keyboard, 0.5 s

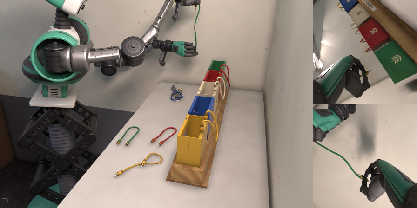R 201 161 1509, 89 16 43, -45 14 88, 0, tips 18 36 106, 19 56 108, 7 45 63, -10 43 56, -22 42 51. L 217 409 1525, 98 6 17, -18 1 98, 0, tips 18 -35 105, 19 -56 107, 6 -45 63, -10 -43 56, -22 -42 51. Base. Camera 641, 0 42 91, 100 1 0

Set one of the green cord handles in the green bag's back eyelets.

R> d72 f46 s39 i4 e12 l3 L> d64 r3 w4 k1 q6 l1
